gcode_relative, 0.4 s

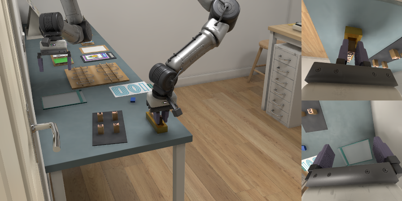R 313 -159 192, 30 8 -95, 33 -94 3, 94. L 416 260 52, -18 -9 -98, 45 -89 0, 19. Base. Camera 1545 415 650, -89 -15 -42, -15 99 -2

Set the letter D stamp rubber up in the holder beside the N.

T2 G91 G1 X-1.1 Y-0.6 Z-9.5 A0.0 B0.0 C0.0 S13.0
